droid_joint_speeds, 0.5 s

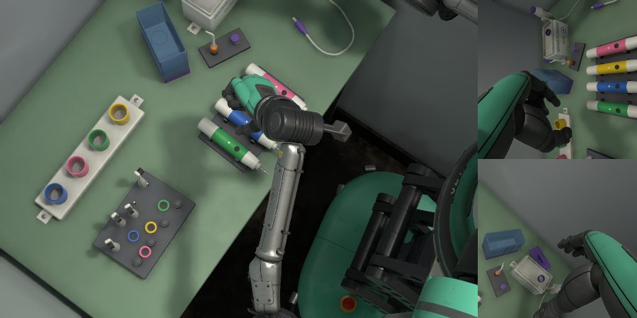R joints 65 24 -17 96 30 -111 20, 574 -223 349, 0 0 -100, 100 0 0, 96, tips 15 -12 123, 21 106 124, 4 106 125, -13 107 122, -28 104 102. L joints 68 28 -62 115 44 -85 -1, 482 4 211, 35 30 -89, -46 88 11, 22, tips 15 -21 124, 15 -72 125, 6 -43 74, -10 -40 66, -21 -39 59. Torso joints 278. Base. Camera 344 348 1309, 9 -24 -97, -91 -42 2

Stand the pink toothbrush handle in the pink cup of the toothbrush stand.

[0.00, 0.00, 0.00, 0.00, 0.00, 0.00, 0.00, 0.00, 0.000, 0.000, 0.000, 0.000, 0.000, 0.000, 0.000, 0.000, 0.000, 0.000, 0.000, 0.000, 0.000, 0.000, 0.000, 0.01, -0.28, -0.31, -0.22, -0.05, 0.22, -0.50, 0.78, 0.000, 0.000, 0.000, 0.000, 0.000, 0.000, 0.000, 0.000, 0.000, 0.000, 0.000, 0.000, 0.000, 0.000, 0.000, 0.000, 0.000, 0.000, 0.000]
